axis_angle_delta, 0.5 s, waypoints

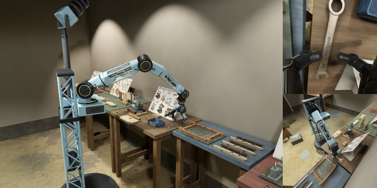R 839 -131 877, -6 15 -99, -36 92 17, 34, tips 0 -30 158, 30 124 158, 0 27 160, -30 124 157. Base. Camera -164 -1633 1564, 38 89 -23, 92 -39 -1

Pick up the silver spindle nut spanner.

position: -0.1 -0.4 -3.1; rotation: -0.74 -0.54 -0.40 0.5; gripper: 3.4; thumb: 0.0 0.0 0.0; index: 0.0 0.1 0.0; middle: 0.0 -0.1 -0.1; ring: 0.0 0.1 -0.1
base: 0.0 0.0 0.0
